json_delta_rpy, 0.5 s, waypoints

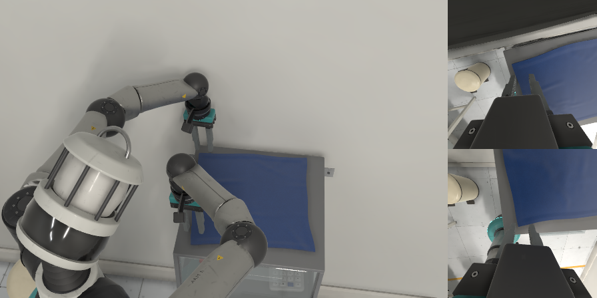R 356 137 938, 6 -7 -100, 62 -78 9, 28. L 542 345 943, 6 -6 -100, 61 -79 8, 28. Camera -63 -511 2070, 42 53 -74, 79 -61 1

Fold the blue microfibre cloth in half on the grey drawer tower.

{"right": {"position": {"x": -0.5, "y": 4.5, "z": -30.8}, "rotation": {"roll": -1.1, "pitch": -0.3, "yaw": 10.4}}, "left": {"position": {"x": 1.0, "y": 4.1, "z": -35.2}, "rotation": {"roll": -1.5, "pitch": -0.6, "yaw": 10.5}}}
